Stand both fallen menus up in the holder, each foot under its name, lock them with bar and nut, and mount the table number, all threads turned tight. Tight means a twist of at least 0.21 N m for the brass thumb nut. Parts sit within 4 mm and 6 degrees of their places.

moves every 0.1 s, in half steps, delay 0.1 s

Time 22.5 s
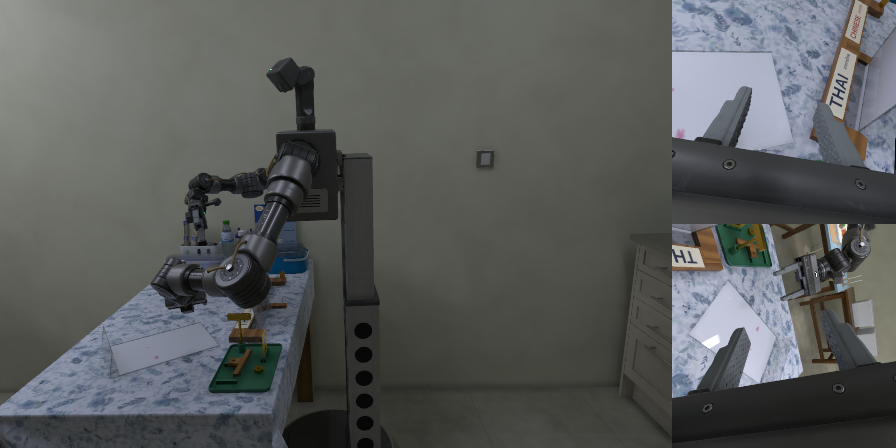C513 R370596645527540413495410457070e402567743 L379637573486557581597492522060e442587488

R501520530493524484500 L381526448477478511500
R499520531492524486500 L379524449474476511500
R499520531492524486500 L379518452472474508500
R499520528492524486500 L381514454469474508500
R499518525493522487500 L382510455469474508500
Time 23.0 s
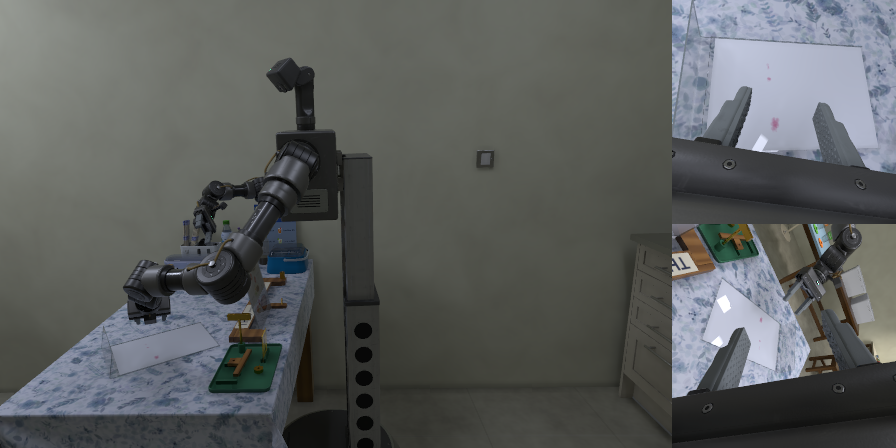C513 R370601653514532406475410465070e414573751 L350643561467569565591506541060e430586494

R500516523495516489500 L393508458472476508500
R498510516496512493500 L420506469477480505500
R500506508497508494500 L447504479484486504500
R500502503 L476502490
hold
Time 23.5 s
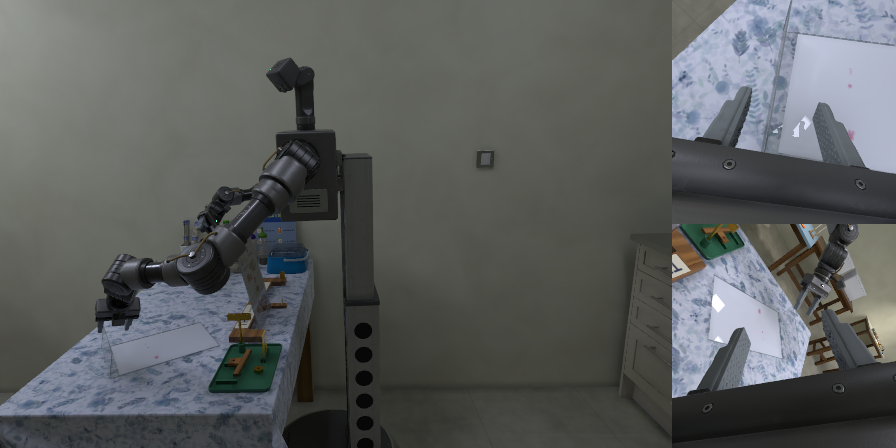C513 R369604658504527404463411473070e423577755 L327645552454578543582520553060e417583502

hold
hold
L490520510500500500485
L477538519500500500468
L470554529
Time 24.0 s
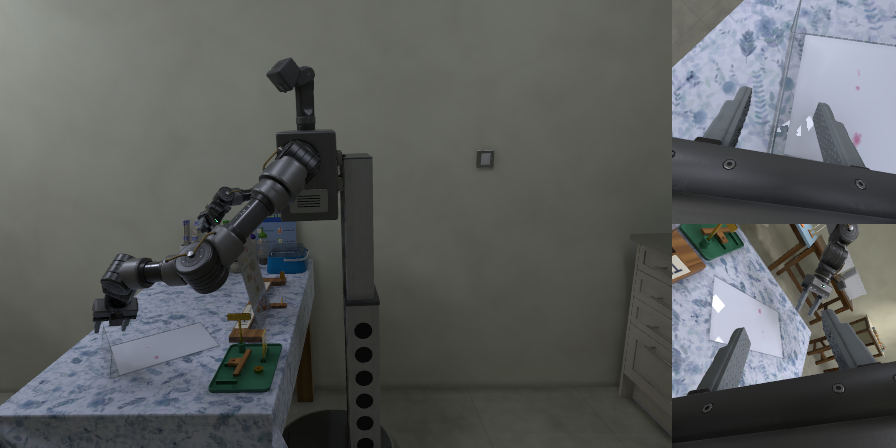C513 R370604658504527404463411473070e423577755 L325646552453578541582521554060e416583503

L465554530
L467556532
L468552530
L475544524e464494549
L480532517e467486538
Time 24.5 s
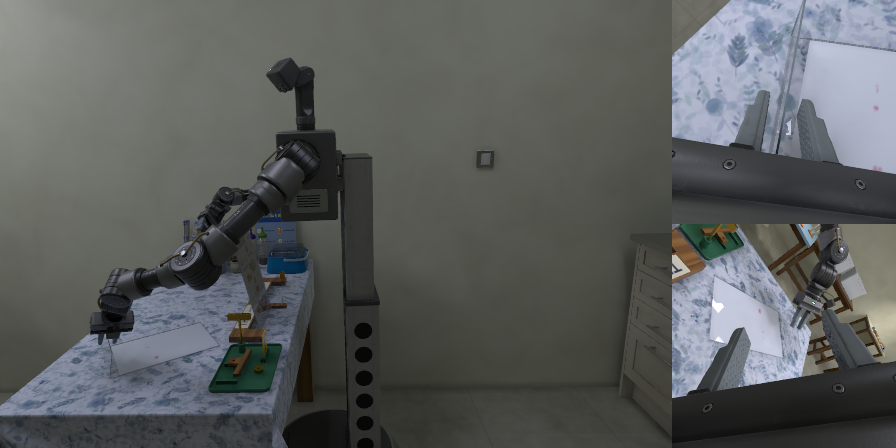C513 R369604658504527404463411473070e423577755 L317660559453578542582521554028e407586517

L489518505e478488521
Le491498508
hold
L501500499500500500472
L501500501
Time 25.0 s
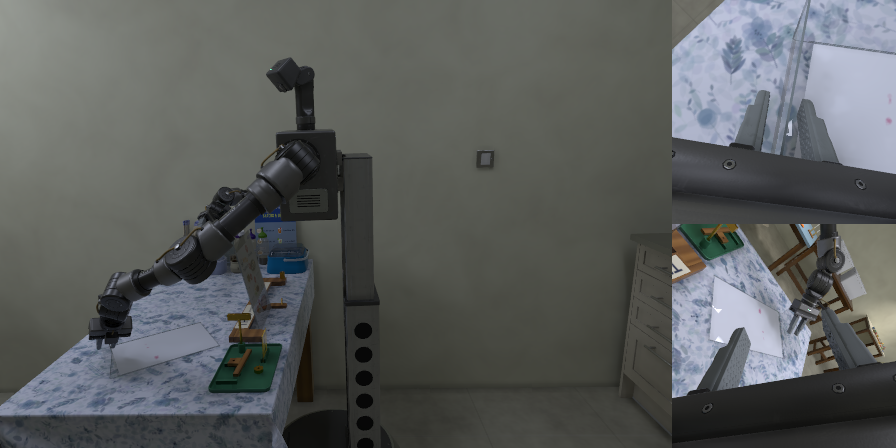C513 R370604658504527404463411473070e423577755 L314664561453578541582521554028e403584522

hold
hold
hold
hold
hold
hold
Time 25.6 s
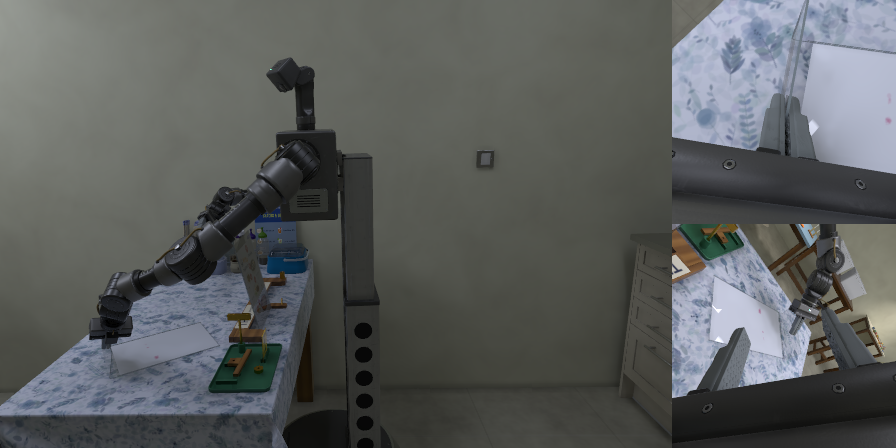C513 R370604658504527404463411473070e423577755 L315664562453578541582521554002e403584522

L501476501
L501452504500500497500
L503432511504500493500
L508424520509500489500
L513420540512500480500
L520420561515498472500
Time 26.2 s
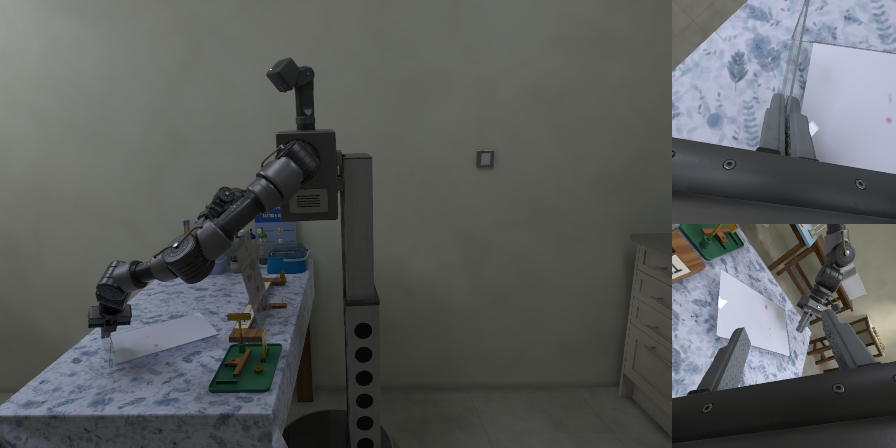C513 R369604658504527404463411473070e423577755 L315653563455579542582518554002e403581516

L524424580520498466500
L529432585523496464500
L529440583525496465500
L528446576525496468500
L522462554520496475500
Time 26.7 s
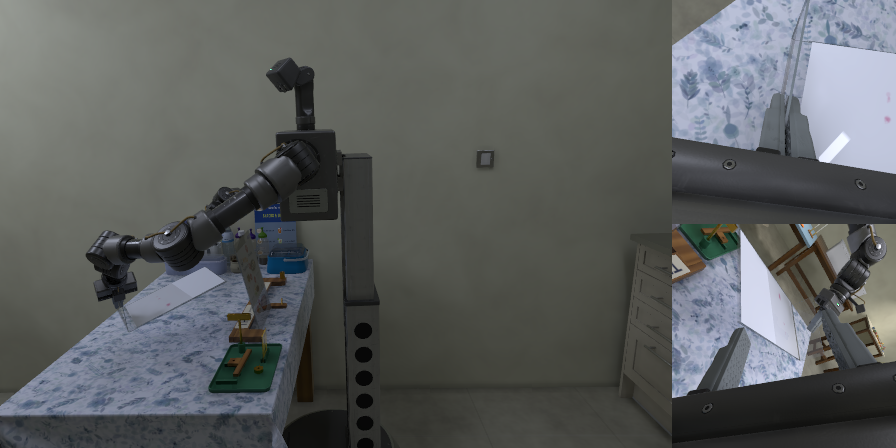C513 R369604658504527404463411473070e423577755 L321636581473580553582490557002e396574521

L515474536516498482500
L507486516
L504492507
L503498500503500497500
L503498500504500496500
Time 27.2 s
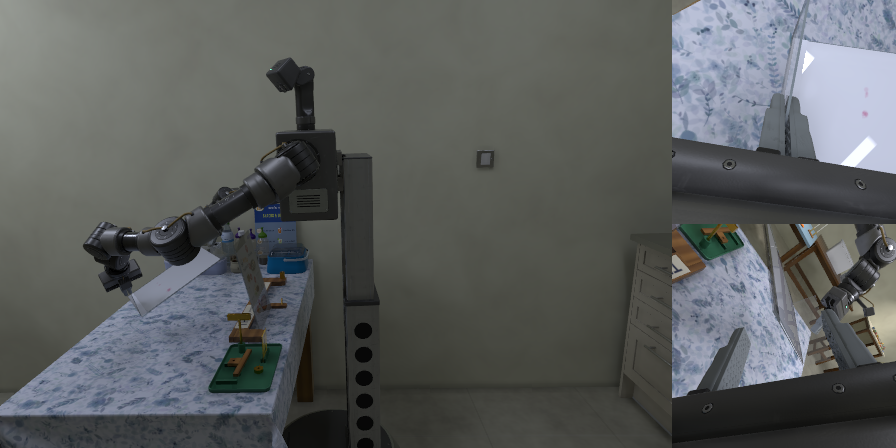C513 R369604658504527404463411473070e423577755 L324631589481578560579475556002e393572525

hold
hold
hold
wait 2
L504496499
hold
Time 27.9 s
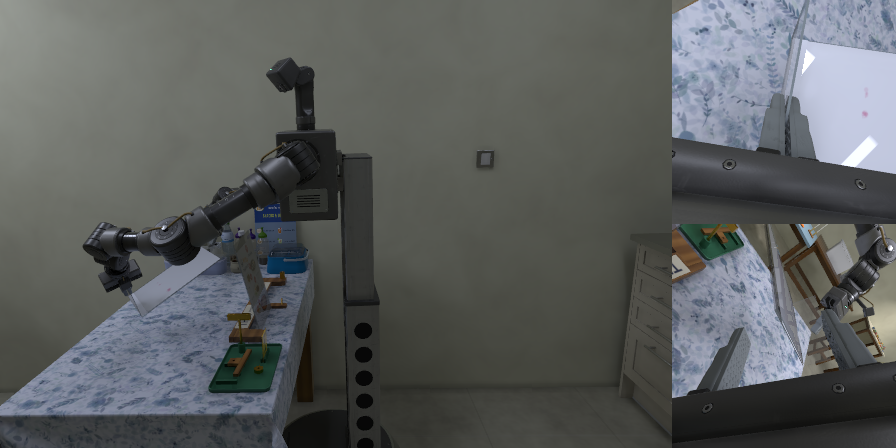C513 R369604658504527404463411473070e423577755 L324631589482577561579475556002e393572526

hold
hold
R505506482499502501465
R509514463
R510518446499502501500
R505518439 L503498500504500496500
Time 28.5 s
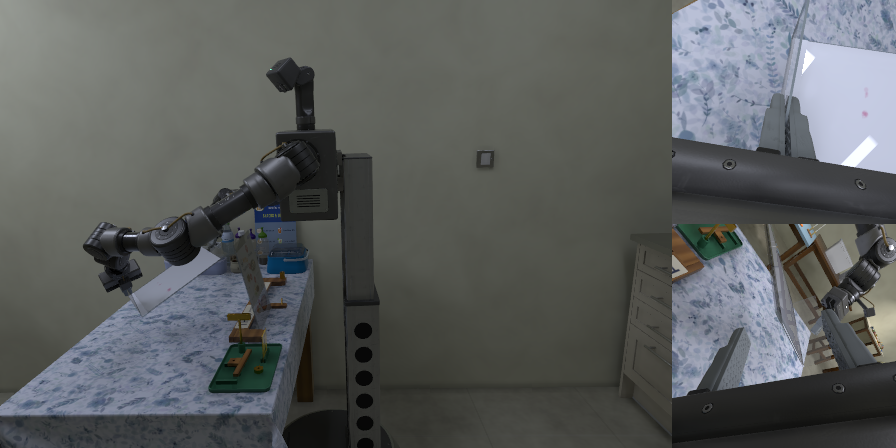C513 R370605655503527404463411474069e423579754 L324631589482577561579475556002e393572525

R503518436
R503516439
R502512451 L501496501
R504508466
R502504482
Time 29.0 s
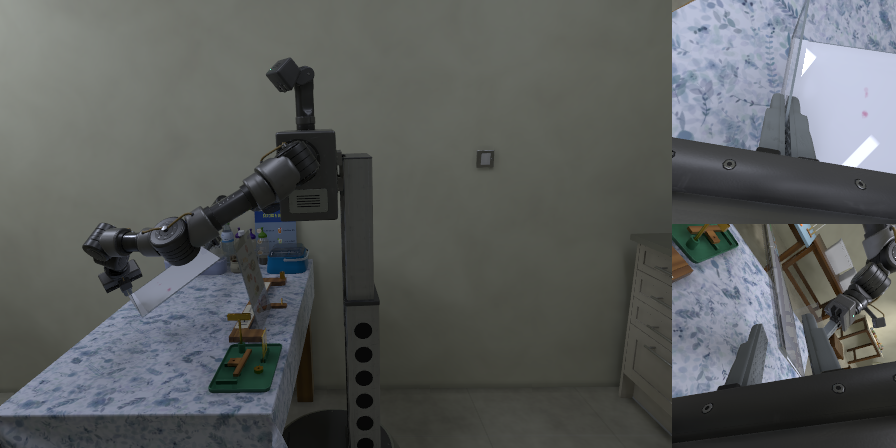C513 R371610640503526404463411475035e420585745 L324631589482577561579474556002e393572525

hold
R500500500
hold
R501500501500500500465
hold
hold
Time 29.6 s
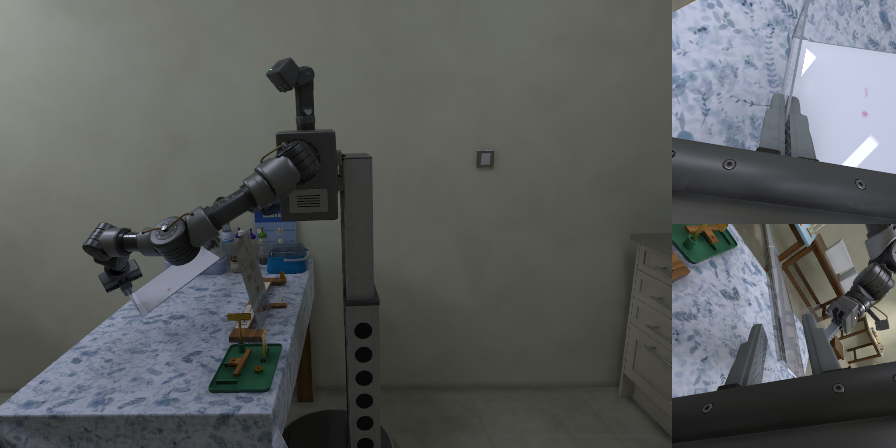C513 R371610638502527404463411474033e419586744 L324631589482577561579474556002e393572525

hold
hold
hold
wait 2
L503498500500500500538
hold
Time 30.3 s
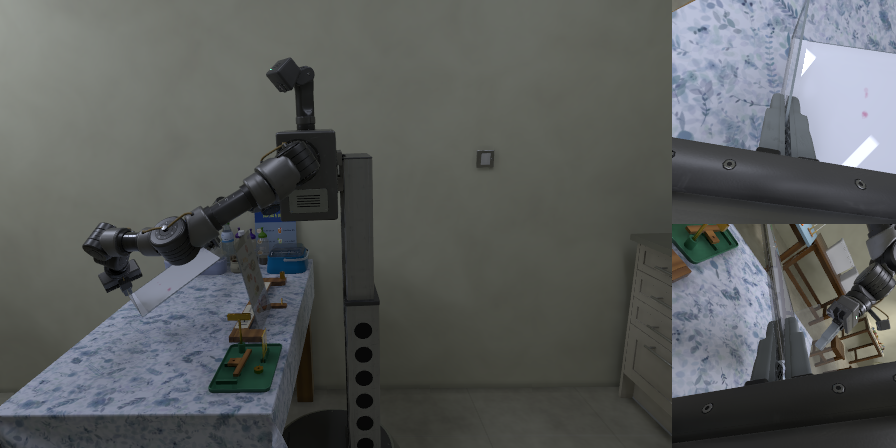C513 R371610638503527404463411474004e419586744 L324631589482577561579474556002e393572525

hold
hold
hold
L500500500
hold
hold
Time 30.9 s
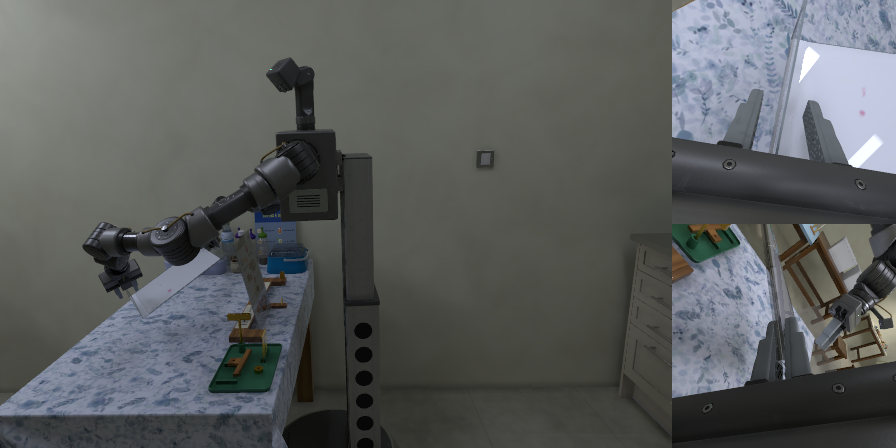C513 R371611638503528404462411473004e419586744 L324631589482577561579474556040e393572525

L504490493
L508474479
L511456465
L514446456
R505492511499502499500 L514444456
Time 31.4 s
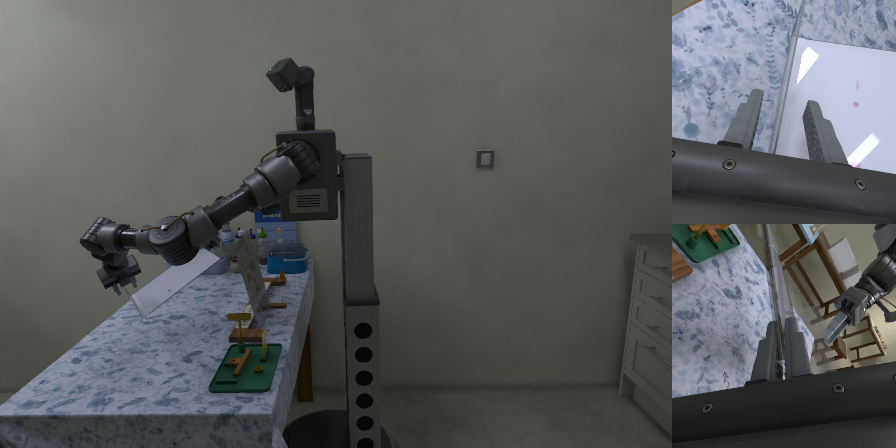C513 R371611638503528404462411473004e419586744 L325625584482577561579474556040e394571522

R512484536502504490500 L514452462500500500500e509472455
R520476567505508482500 L516460465499498501500e514472451
R528466593506512475500 L520472466498498504500e522484448
R533460607508514470500 L529478458500496508500e538500441
R537458611508516468500 L538478444500492511500
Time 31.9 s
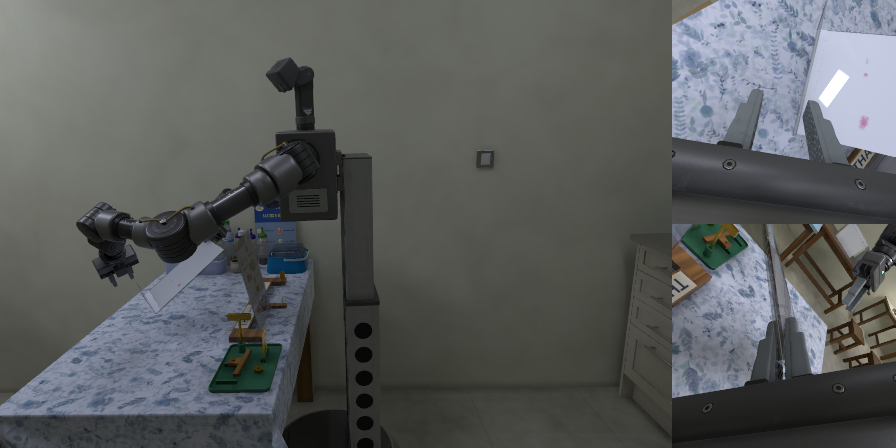C513 R375606652501534406448420471004e424581753 L329615575480577560578476557040e397565510

R537458608508516468500 L544470430500490514500
R537458608511516468500 L550470425500490514500
R536458612511514468500 L550468422498490516500
R536460612511514468500 L550468425498490516500
R537462608509516466500 L550468427500490514500
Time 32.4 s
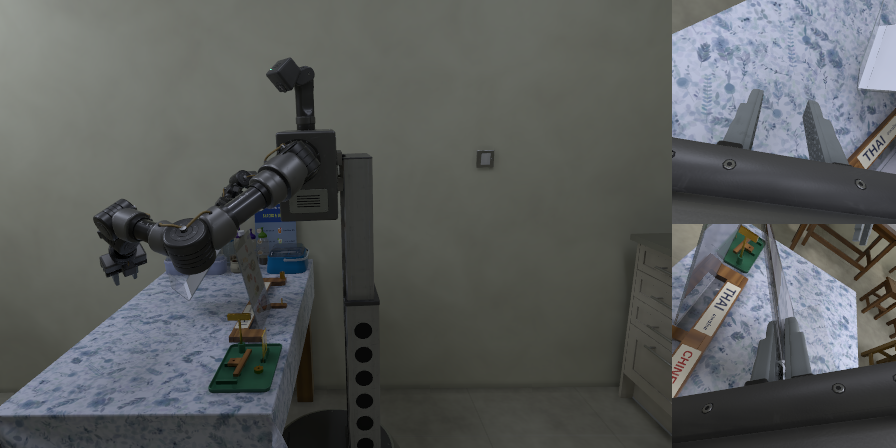C513 R384596679501544410424442471004e439562771 L340608557465574557575486564040e414566491

R542464604511516465500 L550470427500490514500e589490440
R552470594511516465500 L550470425498490513500e590486444
R562476579511516465500 L550468425498490513500e589472445
R575486564511518465500 L551468423496490510530
R588494546509518463500 L554468423496488507500
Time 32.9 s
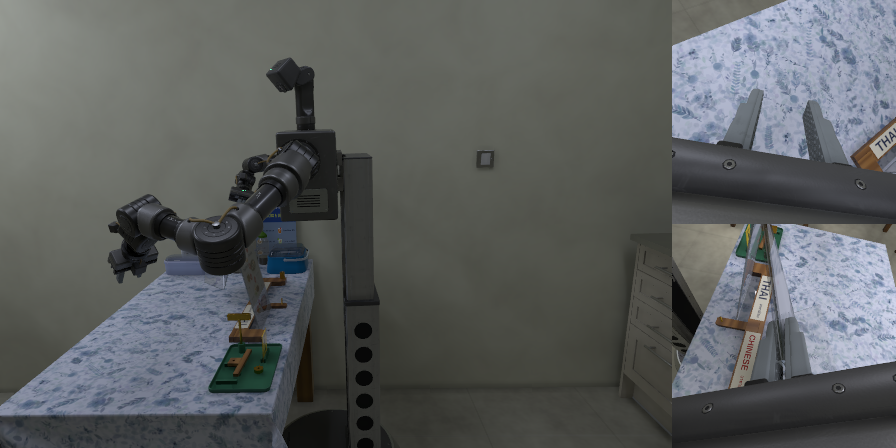C513 R397589702504552415407471478004e454537780 L352601539452570552571495571040e436562475

R601506528508518465500 L557468426494488503500
R612514509508518465500 L558468428492488497500
R618520495508518465500 L558466428490486493500
R621522487506516463500 L559468429489486488500
R615526487504514466500 L562468432489486486500
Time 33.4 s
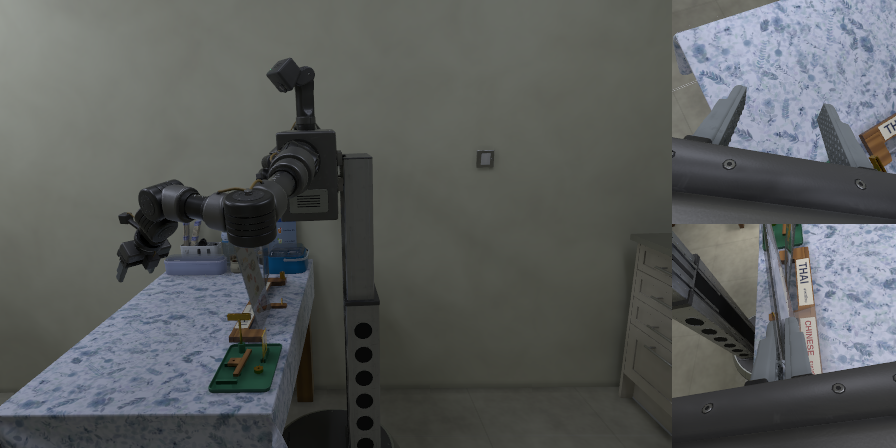C513 R423592706506558419400502493004e464507779 L366593521448574542562500578070e455545465

R604532487502514470500 L564468433489486483500
R577540490502510479500 L559468435488486481500
R541550494502504487500 L554472443489486483500
R513550499499500496500 L541478456490490487500
R499540501 L529488469495494491500
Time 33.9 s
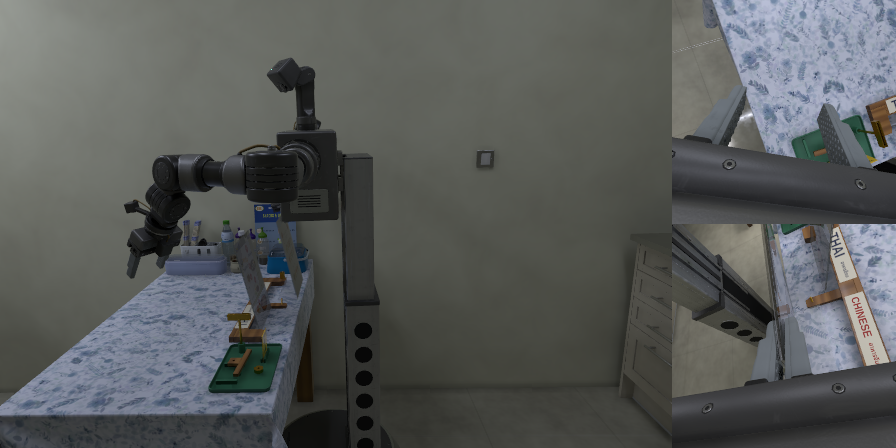C513 R442602703510560420402520502004e465504778 L380585506454584528552500585070e467525462

R499524501 L516492482497496494500
R500508500499500499500
hold
hold
hold
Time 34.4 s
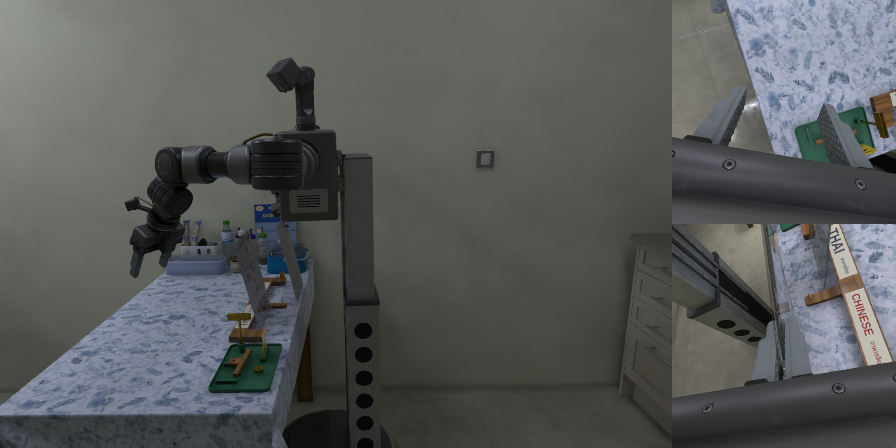C513 R441606704510558419402520502004e463510780 L383584502456586526550500586070e471519462

R500502500
hold
L500500500
hold
L499500501
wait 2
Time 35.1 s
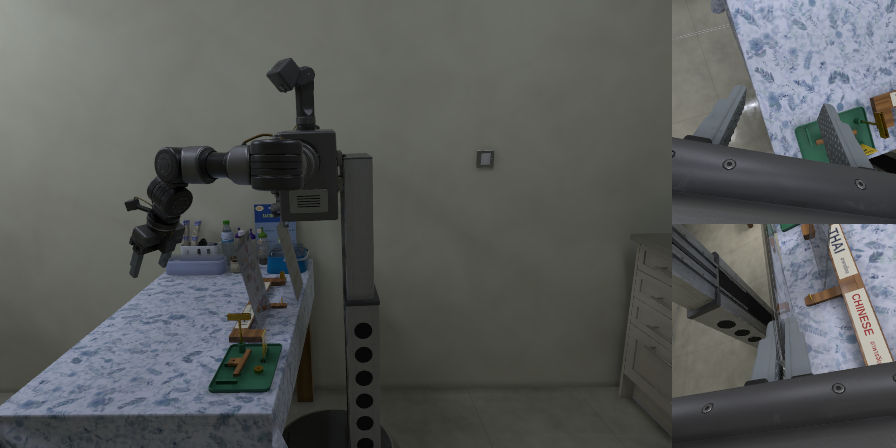C513 R441606704510558419402520502004e463510780 L383584502456586526550500586070e470520462

hold
R487500498
R472498497
R459496495
R452496496
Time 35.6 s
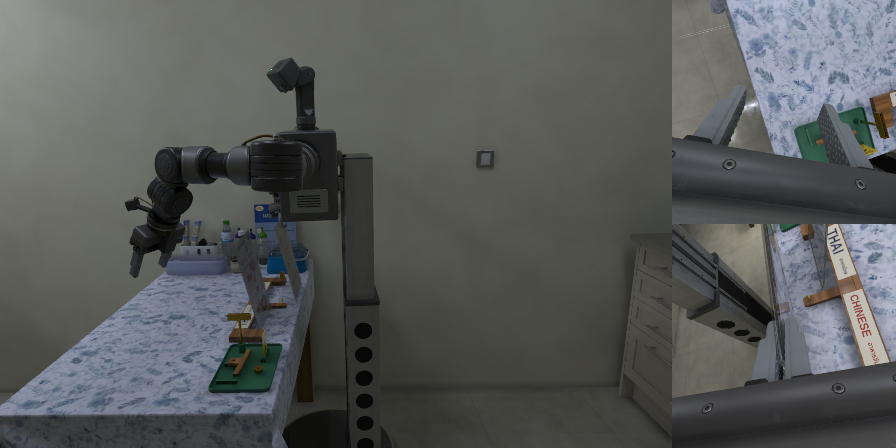C513 R439606703511558419402521502004e463511780 L383584503456586526550500586070e470520462

R446496499
R442496500
R439498500
R439498500499502501500
R443498502
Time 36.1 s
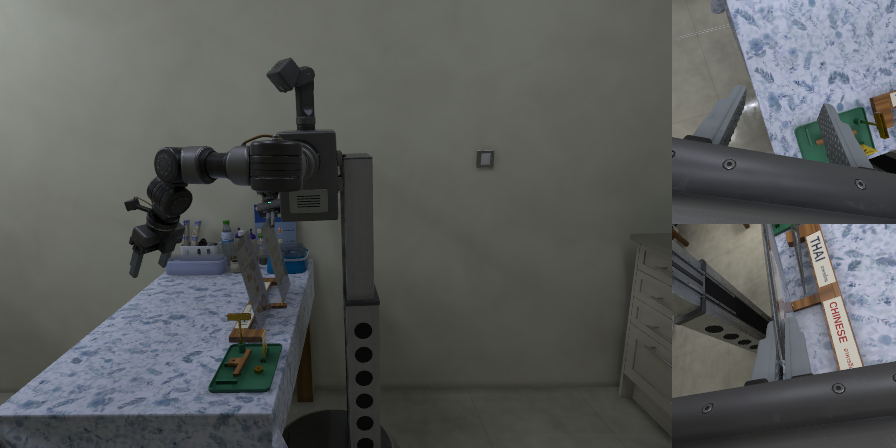C513 R425606703511559420402521502004e461519781 L383584503456586526550500586070e470520462

R452500502
R465500501
R483502500
hold
L501500499
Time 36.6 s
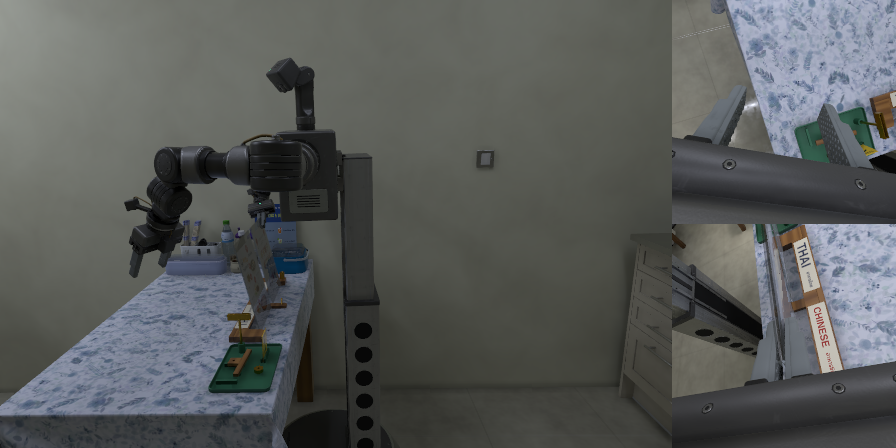C513 R416606703510558420402521502004e459528781 L383584503456586526550500586070e470520462

R500500500
hold
hold
R500500500500500500531
hold
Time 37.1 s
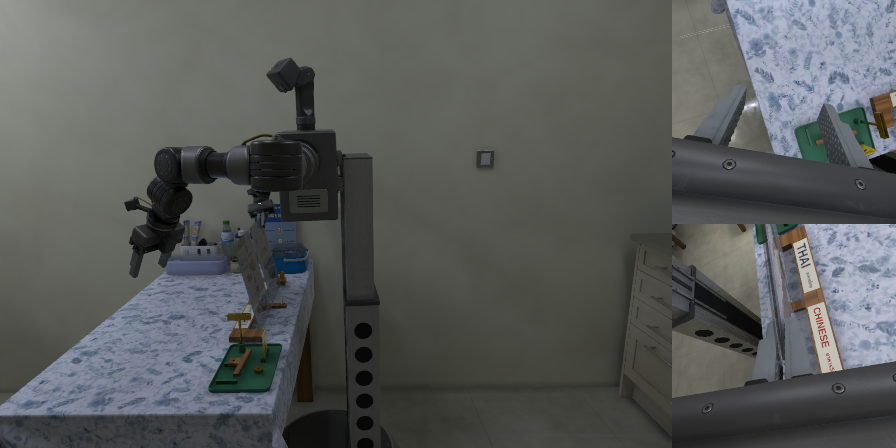C513 R416606703510558419402521503004e459528781 L383584503456586526550500586070e470520462

hold
hold
hold
hold
R500494508
R497482525
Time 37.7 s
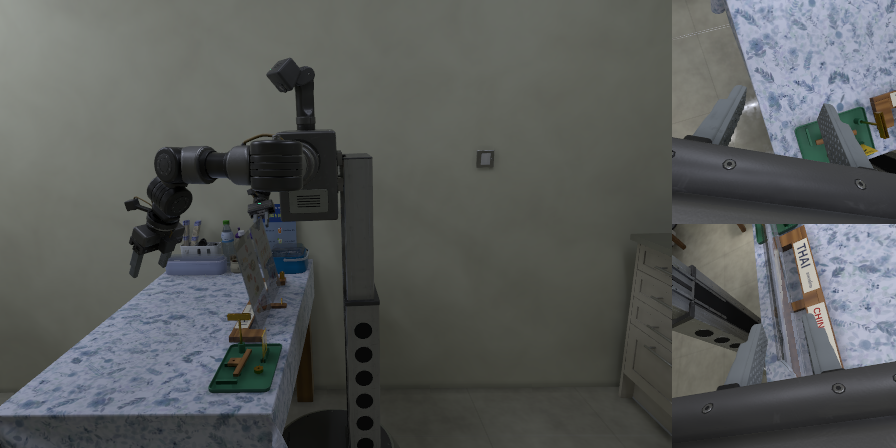C513 R416606703510558419402521503035e459528781 L383584503456586526550500586070e470520462

R493466545
R493456559
R492450566
R490450568
R492458555
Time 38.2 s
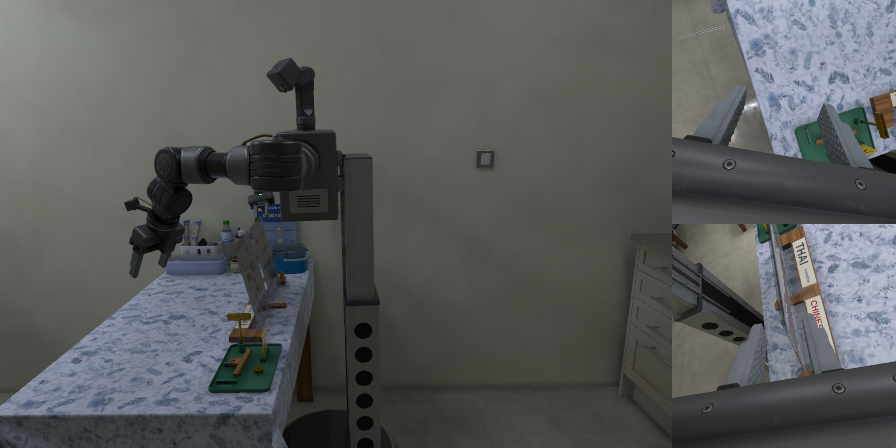C513 R415597716510558420402521503035e461518781 L383584503456586526550500586070e470520462

R494470539
R497484523e506494500
R498492510
hold
hold
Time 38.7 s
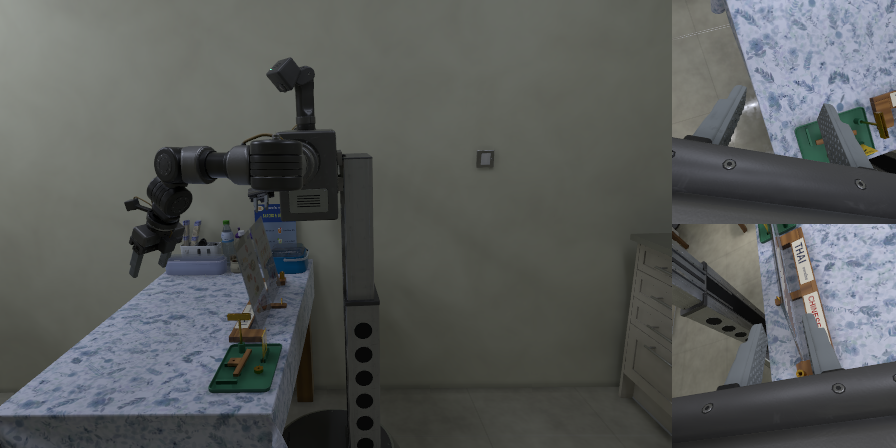C513 R414592723510558419402521503035e463512780 L383584503456586526550500586070e470520462

hold
B498500500
B493500499
B485500497
B477500495
B469500494
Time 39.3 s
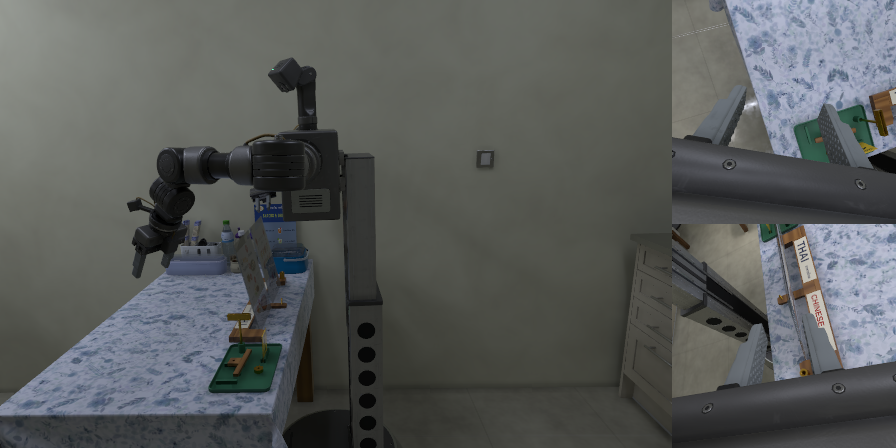C513 R417592724510558419402521503035e466512780 L385584503457586526551500586070e472520462

B461500493
B455500491
B448501490
B442501489
B438501489
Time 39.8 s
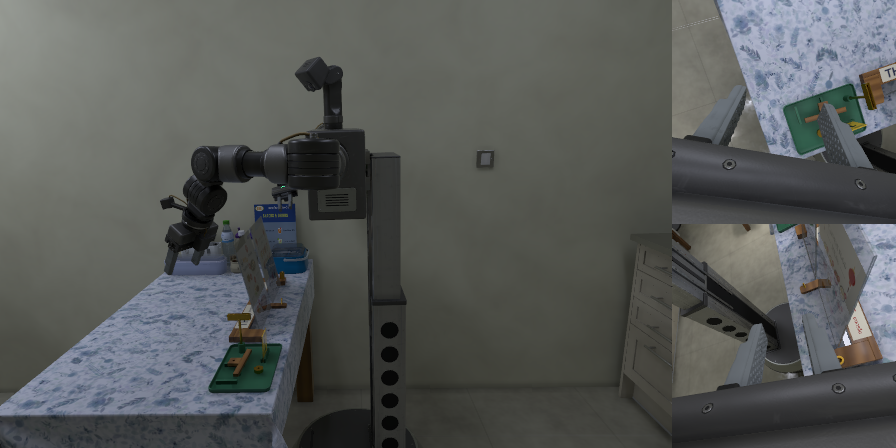C513 R443592726508558419402521506035e491512781 L404584507457586527553500585070e489520463

B432501489
B430501488
B427501488
B424501487
B424501486
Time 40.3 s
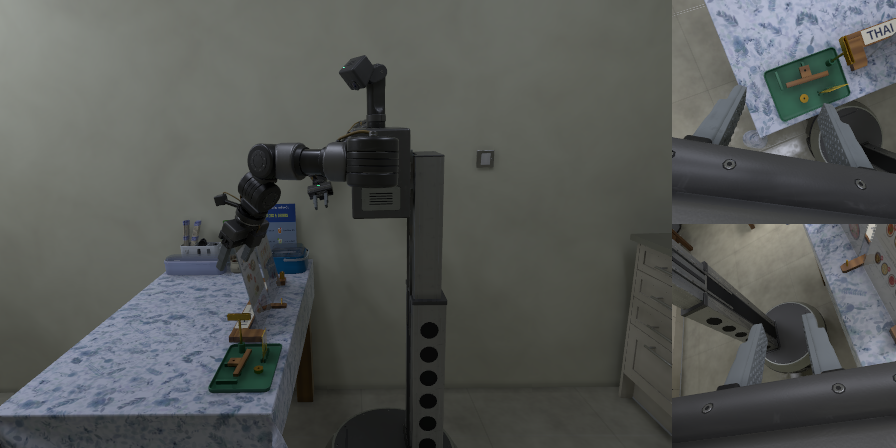C513 R483592728504558419403521510035e533512781 L435584511458586529557500582070e516520463

B425501486
B426501486
B426501487
B429501488
B434501489
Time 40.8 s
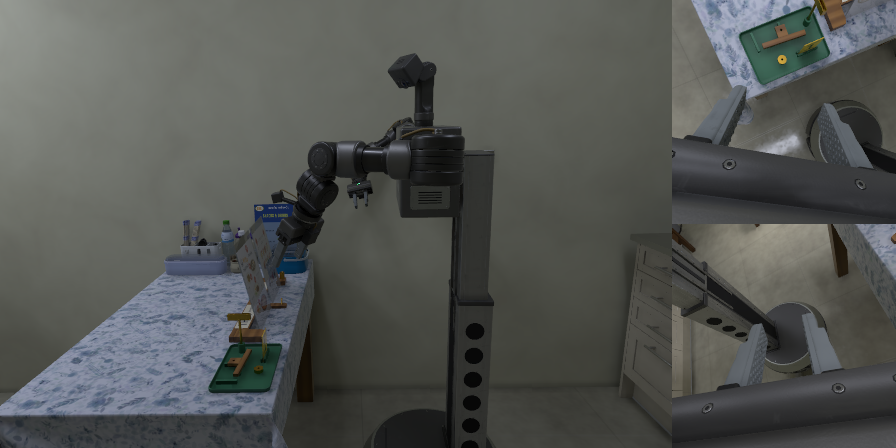C513 R527592728500558419403521515035e580512779 L469584513460586531561500579070e547520462

B437501489
B442501490
B449500491
B456500492
B462500493
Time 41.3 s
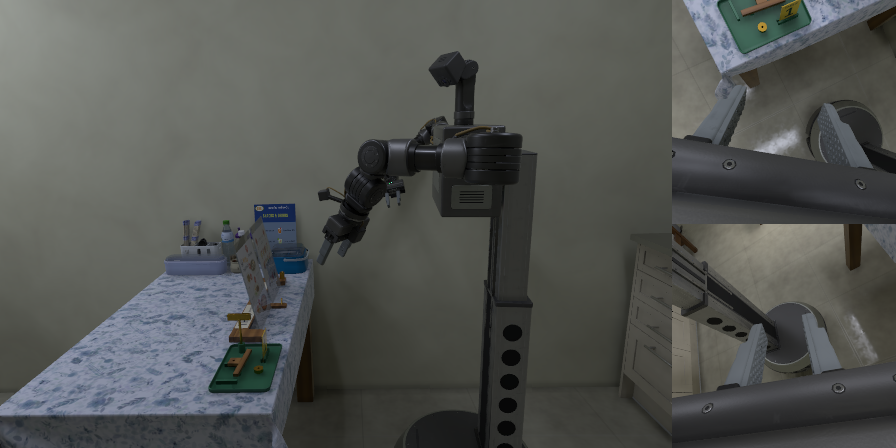C513 R561592727497558419404520519035e617512775 L495583514461586532564500577070e572520460

B469500493
B477500496
B485500497
hold
B500500503
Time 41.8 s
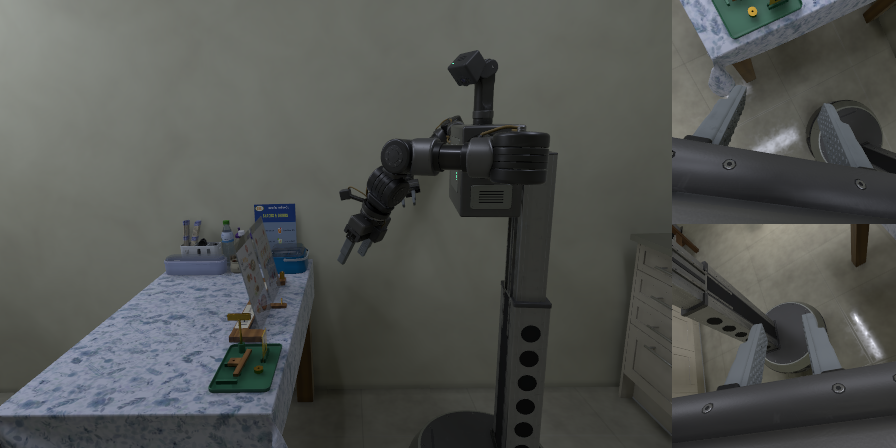C513 R576591726495558419404520520035e634512773 L506583514461586533565500576070e584520459

B505500512
B509500523
B512501533
R499500499 L502500496 B515501542
B518501551
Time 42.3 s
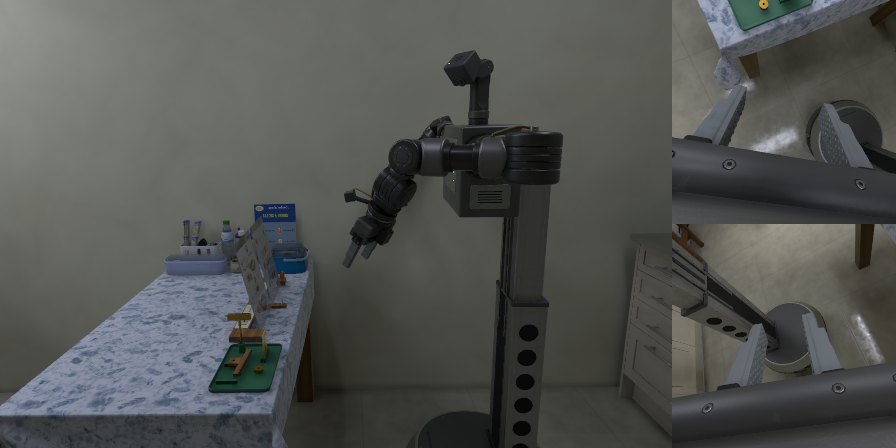C513 R564592722501558419403521513035e622512774 L509584506459586530559500580070e590520457

B522501558
R496500498 B524502565
L499502499 B527502573
B528502576
B529502579
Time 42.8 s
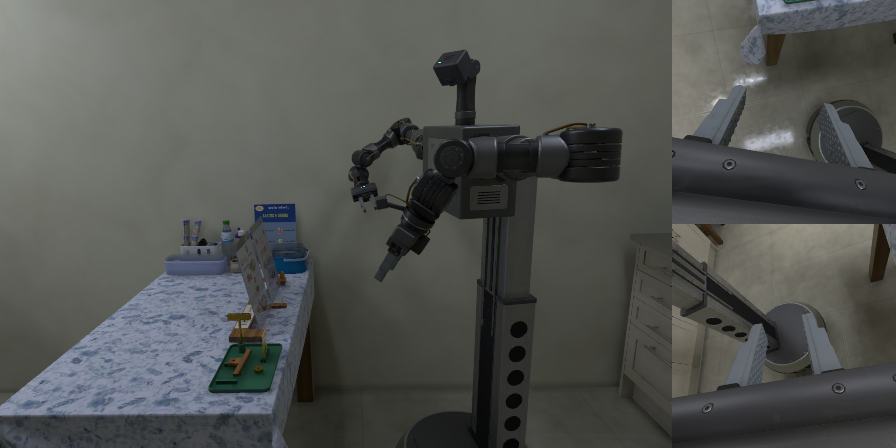C513 R528592705520558421403521491035e576513769 L525584482453586520539500592070e614519453

B530503583
B531503586
L501500499 B531503585
B531503583
B529502580
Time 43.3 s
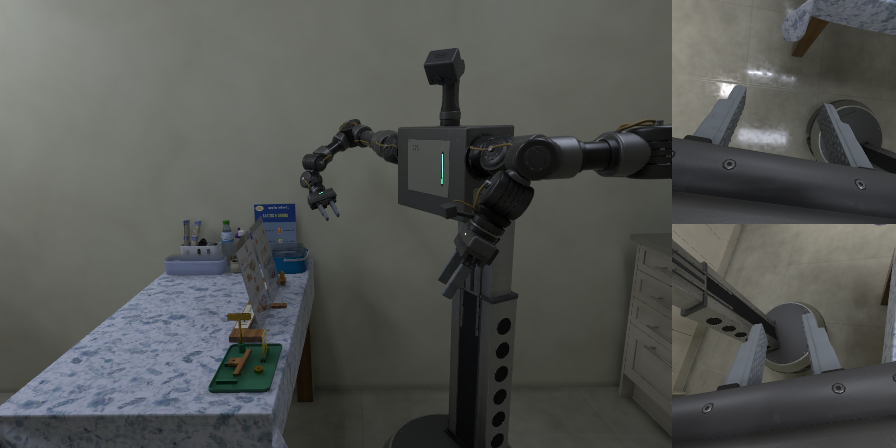C513 R489592670543558431410521462035e517513746 L554584457450586505510500600070e647519456

B528502576
B526502573
B525502569
B523502563
L499500499 B520502553
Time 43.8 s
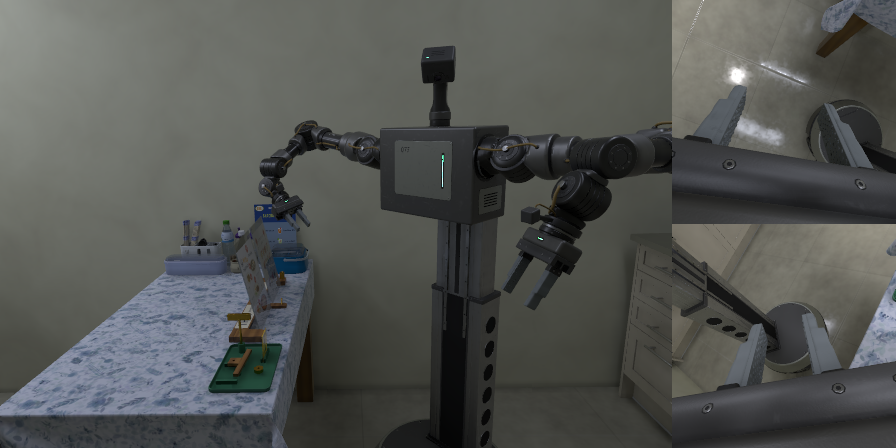C513 R465592632560558445423521439035e470513711 L584584443450586492483500599070e675518467

B516501545
L499498501 B513501536
R503498506 B509501527
B506501519
L500500503 B502501509
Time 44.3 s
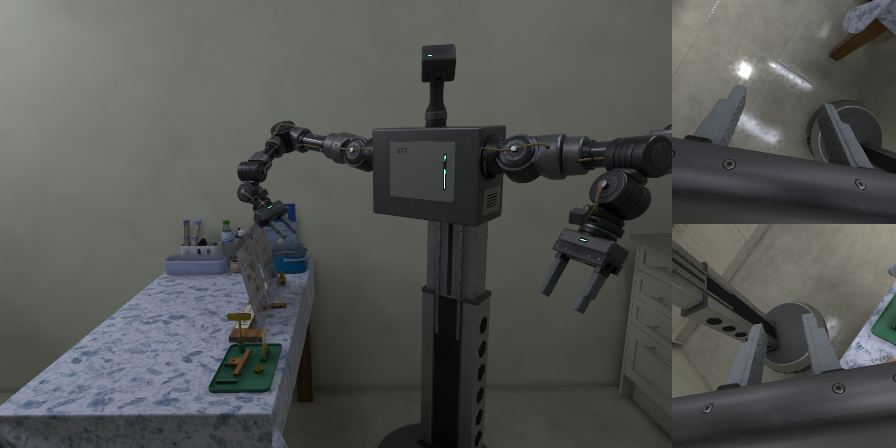C513 R457592610566558453432521429035e449513686 L600584439451586485470500595070e688519476

R500500503 L497500503
hold
hold
hold
hold
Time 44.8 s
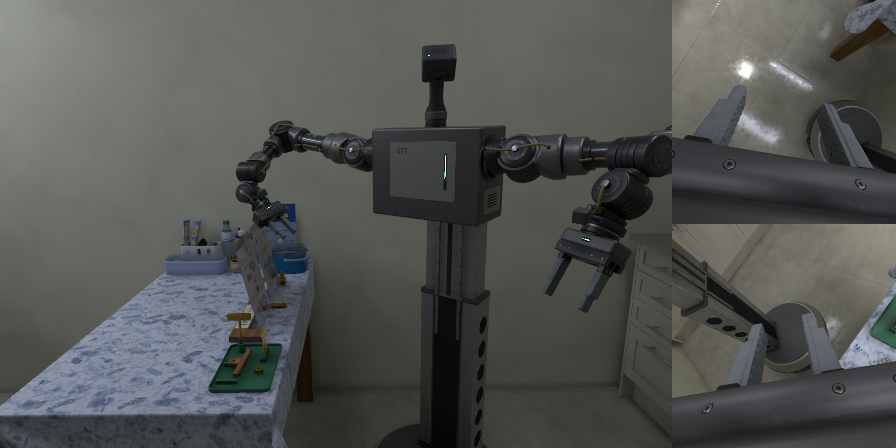C513 R457592609567558454433521429035e448512684 L601584439452586484469500595070e689520477

hold
hold
hold
R516512485493502496511 B500500500
R533526468485506490500
R553540449476510484500
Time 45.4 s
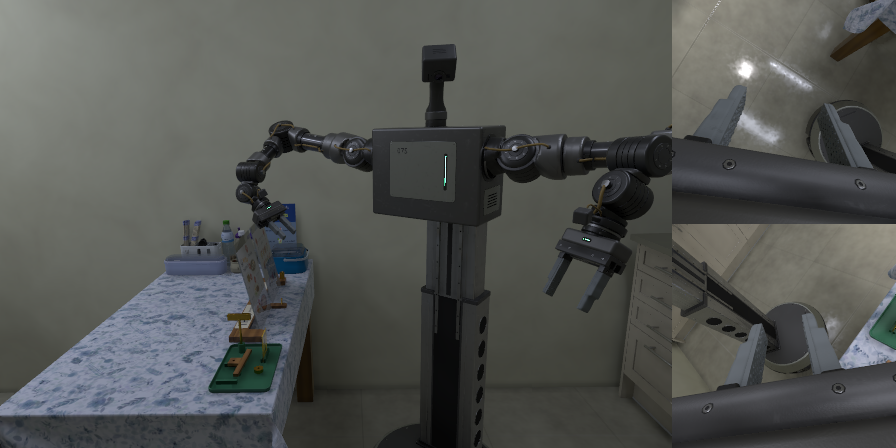C513 R458592608567557453433520429035e448513684 L601584439452586484469500595070e689520477

R563550439472512482500
R568554429469512482500
R567556422469510485500
R554556415476506490500
R542554405483500497500
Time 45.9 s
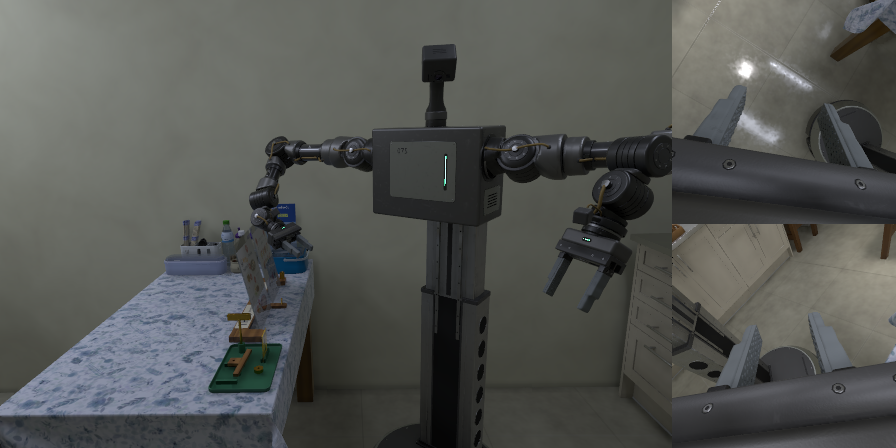C513 R472604593569535437429514430046e444530681 L601584439452586484469500595070e689520477

R521550394493490507500
R504544391501484516500
R488538389509478521500
R480534392514476526500
R472530393516474529500
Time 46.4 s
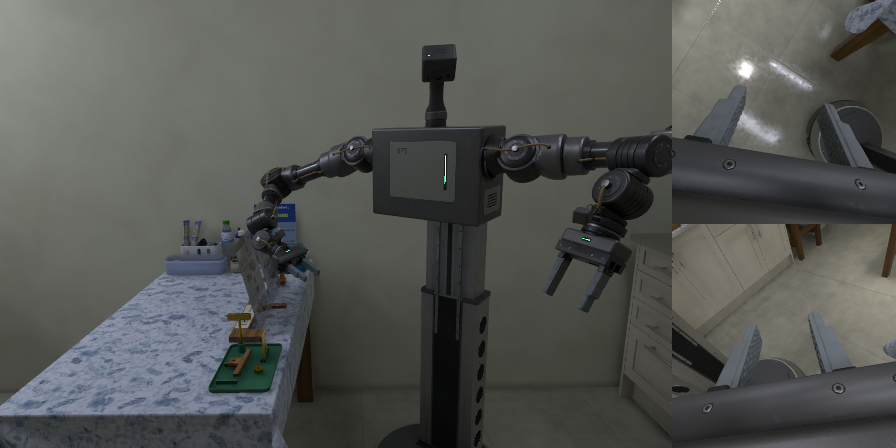C513 R477616568573536441435506424046e440558665 L601584439452586484469500595070e689520477

R471530398516474531500
R467532407516474531500e471502345
R462536417516476531500
R455538430516478531500
R447540442515478533500
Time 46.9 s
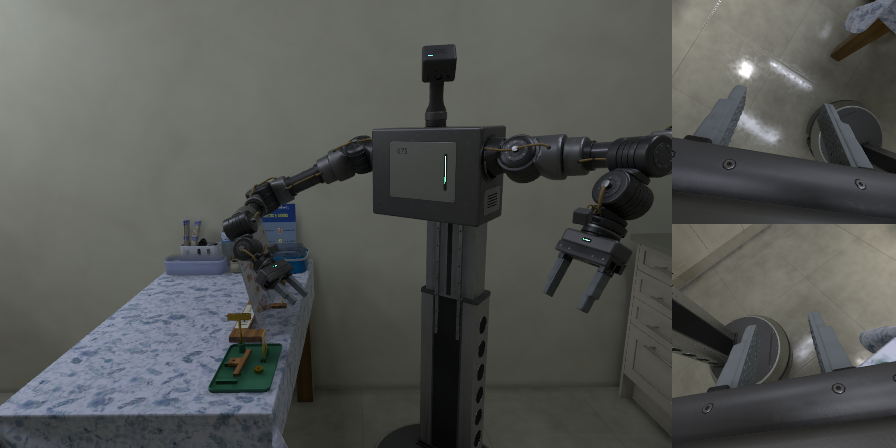C513 R469624544571560463452503412046e432564628 L601584439452586484469500595070e689520477

R440544458513478534500
R434548472512480536500e502456398
R425552489511480537500
R415552501508482537500
R409554518508482537500
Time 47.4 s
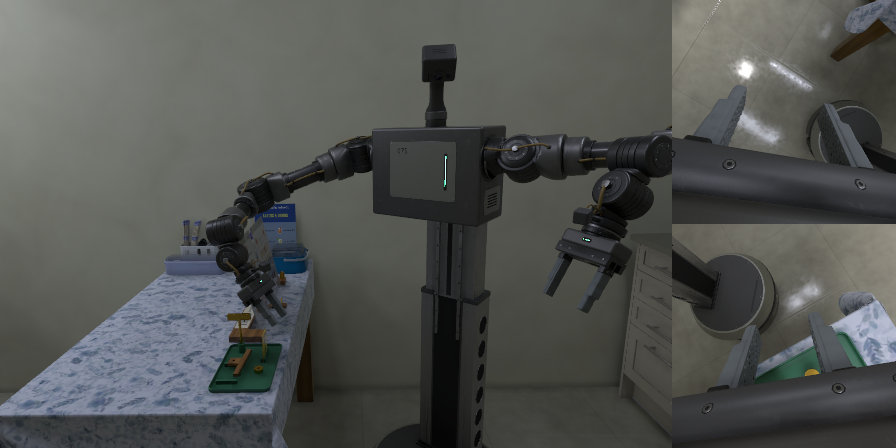C513 R454635534556581483469502405046e432555600 L601584439452586484469500595070e689520477

R403558529506484538500
R400560538505482540500
R402560539506484538500
R403558538505484537500
R413552534505486534500
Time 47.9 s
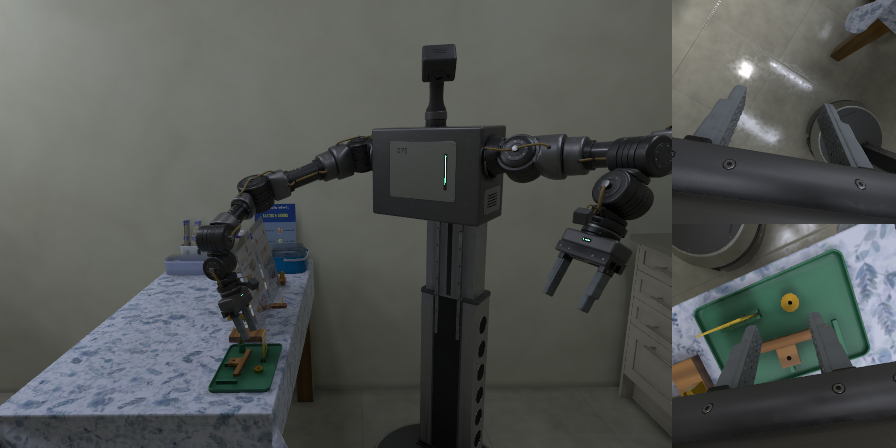C513 R430648540530595495483500401046e434554593 L601584439452586484469500595070e689520477

R433540525504488527500
R457528516502494517500
R480516511500498508500
hold
hold
